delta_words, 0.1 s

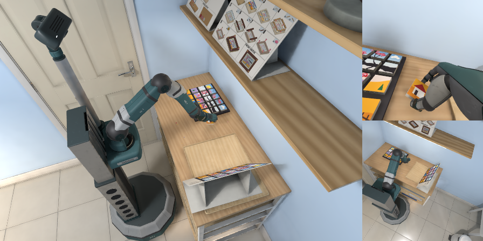R 138 1164 986, -1 92 40, 100 3 -4, 30, tips 15 15 125, 15 76 125, 6 44 67. Base. Camera 1227, -4 76 65, 100 6 0

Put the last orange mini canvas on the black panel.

R left 38 away 63 tipnear 1 ccw 8 close 15t500506500i500495499m500500500 B500500500
